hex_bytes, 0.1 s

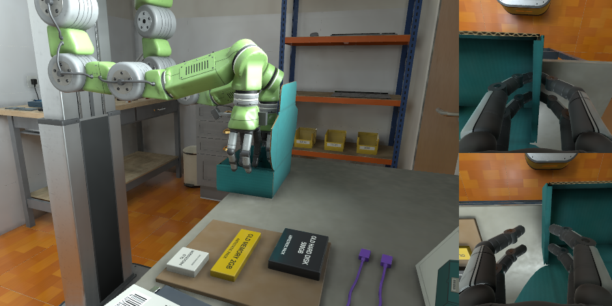R 40 247 788, 0 100 1, 36 -1 93, 38, tips 19 -24 146, 18 30 149, -18 30 149, -18 -24 147. L 123 299 1027, 0 100 0, 36 0 93, 3, tips 18 10 146, 18 -9 146, -18 -9 146, -18 10 146. Base. Camera 1189, 0 27 96, 100 -1 0

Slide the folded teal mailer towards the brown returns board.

7DE7FE7F5800800800A768008008008007C77F78007DC7F98008008007A1803805800800800FFF800800800800800800800800800800800800800800800
